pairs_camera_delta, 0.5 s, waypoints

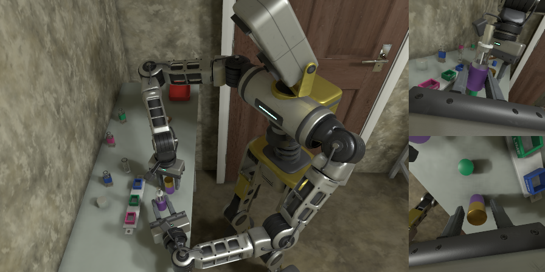R -124 168 1145, 1 71 71, -95 -22 22, 52. L -138 208 1026, -38 -65 66, 92 -28 26, 30. Base. Camera 969, -1 -71 -71

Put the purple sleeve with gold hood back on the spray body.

R: position x=+0 y=+12 z=+11 rotation rx=-0.2 ry=+0.0 rz=+0.0 | L: position x=+0 y=+0 z=-1 grip=-30 | base forward=+0 left=+0 turn_left=+0.0
